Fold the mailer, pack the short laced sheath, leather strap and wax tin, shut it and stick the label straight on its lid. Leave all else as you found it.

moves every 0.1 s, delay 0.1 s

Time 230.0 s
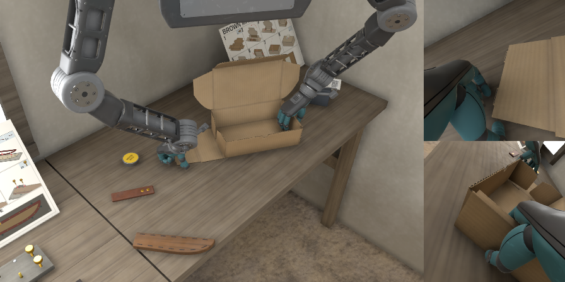C541 R577737544499600500409499458004t517541622i520560624m504558624r488556620e630614521 L476742502516599505576491436029t516484607i517424606m506456574r490460566e426633451

L511500502i499498502
L514501503
L510501502500500498500i499499502
L508500502501501495500
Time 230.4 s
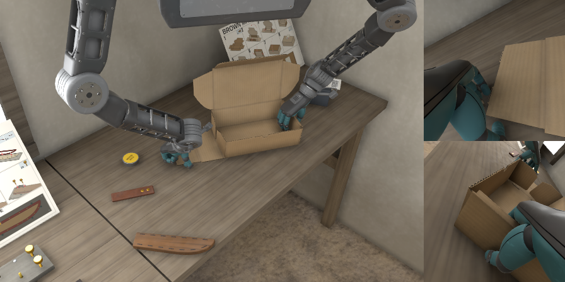C541 R577737544499600500409499458004t517540622i520560624m504558624r488556620e630614521 L479741502516599505577491437031t516484607i516420607m506456574r490460566e429634451

L506500503502501490500i500503502
L505499503503501486500
L505496503504501484500i500504502
L505493502504502483500i500505502e477491501
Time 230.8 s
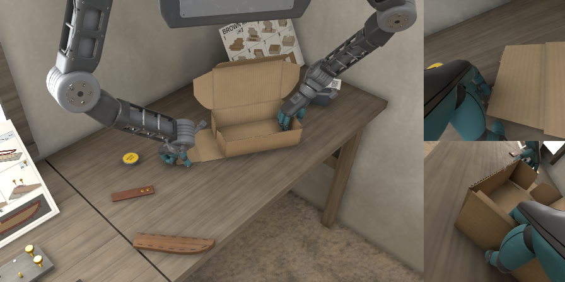C541 R577737544499600500409499458004t517540622i520560624m504558624r488556620e630614521 L479740502529595509575483437031t516484607i515420608m506456574r490460566e425632450

L504490502504502483500i501506501
L503488502504501485500i501508499
L505488500503501489500i501508498
L507488501502501492500i501508498
